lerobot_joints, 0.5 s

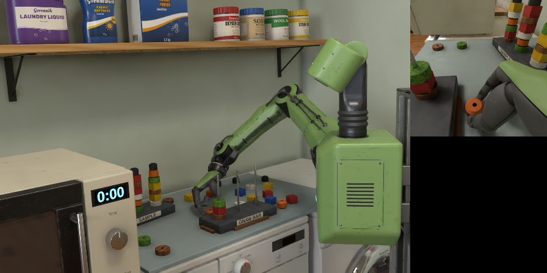R joints -35 119 100 39 122, 452 -299 30, -25 47 -85, 88 48 0, 14, tips 15 25 125, 15 65 126, 7 44 74, -10 40 66. Torso joints 551. Base. Camera 175 1058 508, 20 -97 -17, -98 -19 -5
{"j1.pos": -35.4, "j2.pos": 118.8, "j3.pos": 99.8, "j4.pos": 39.0, "j5.pos": 122.2, "grip.pos": 15, "thumb_x.pos": 14.9, "thumb_y.pos": 25.5, "thumb_z.pos": 124.6, "index_x.pos": 14.8, "index_y.pos": 65.3, "index_z.pos": 125.7, "middle_x.pos": 6.5, "middle_y.pos": 43.5, "middle_z.pos": 74.4, "ring_x.pos": -10.0, "ring_y.pos": 40.5, "ring_z.pos": 65.6, "t1.pos": 550.8, "forward.pos": 0.0, "left.pos": 0.0, "turn_left.pos": 0.0}

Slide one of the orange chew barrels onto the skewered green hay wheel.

{"j1.pos": -35.3, "j2.pos": 118.8, "j3.pos": 99.8, "j4.pos": 38.9, "j5.pos": 122.2, "grip.pos": 0, "thumb_x.pos": 16.0, "thumb_y.pos": 42.8, "thumb_z.pos": 119.2, "index_x.pos": 17.1, "index_y.pos": 48.8, "index_z.pos": 120.2, "middle_x.pos": 6.6, "middle_y.pos": 43.7, "middle_z.pos": 69.2, "ring_x.pos": -10.0, "ring_y.pos": 40.5, "ring_z.pos": 60.1, "t1.pos": 550.8, "forward.pos": 0.0, "left.pos": 0.0, "turn_left.pos": 0.0}
